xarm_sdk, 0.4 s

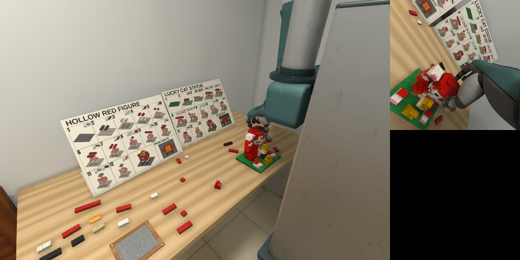R 244 385 149, 29 -3 -96, 6 100 -1, 35, tips 15 13 125, 15 81 125, 6 45 63. Base. Camera -429 40 533, 59 66 -47, 74 -68 -3
arm.set_servo_cartesian([244.4, 385.4, 148.6, -179.3, 17.2, 176.6])
arm.set_gripper_position(314)
arm.move_thumb(15.0, 12.7, 124.5)
arm.move_index(15.0, 81.0, 125.2)
arm.move_middle(6.3, 45.2, 62.7)
base.move(0.0, 0.0, 0.0)

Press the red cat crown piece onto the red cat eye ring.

arm.set_servo_cartesian([244.5, 384.8, 135.1, -179.0, 17.1, 176.7])
arm.set_gripper_position(181)
arm.move_thumb(17.7, 48.1, 115.4)
arm.move_index(19.0, 46.0, 116.2)
arm.move_middle(6.3, 45.2, 62.6)
